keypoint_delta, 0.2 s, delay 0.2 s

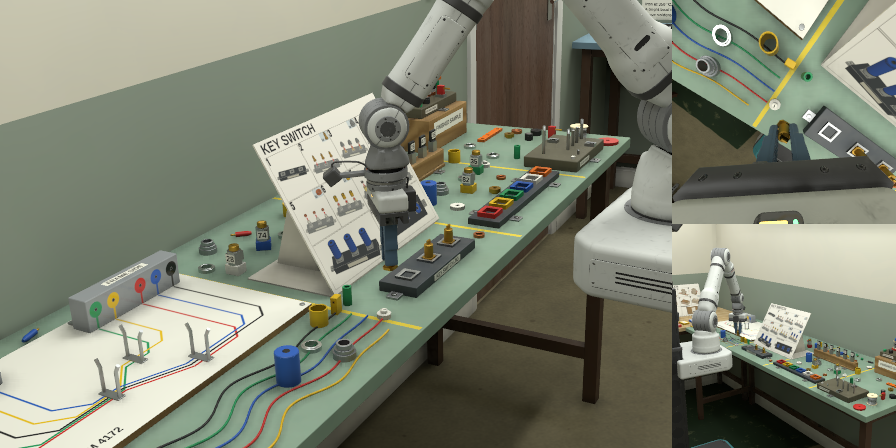R 55 580 1384, 0 100 -1, -15 1 99, 16. Base. Camera 683, -2 35 94, 100 6 0

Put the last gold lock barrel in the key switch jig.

R531527588498500509500499495 B500500500
